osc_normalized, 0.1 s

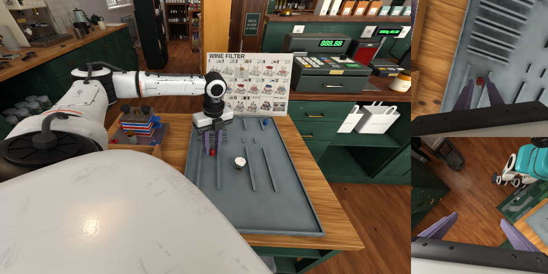R 360 -421 419, 0 0 -100, 0 100 0, 128. L 412 429 37, 0 0 -100, 98 -20 0, 36. Base. Head 54 41. Camera 119 68 506, 44 61 -66, 81 -59 0

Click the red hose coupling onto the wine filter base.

[0.000, 0.000, 0.000, 0.000, 0.000, 0.000, -1.00, 0.000, 0.000, 0.000, 0.000, 0.000, 0.000, 1.00, 0.000, 0.000, 0.000, 0.000, 0.000]
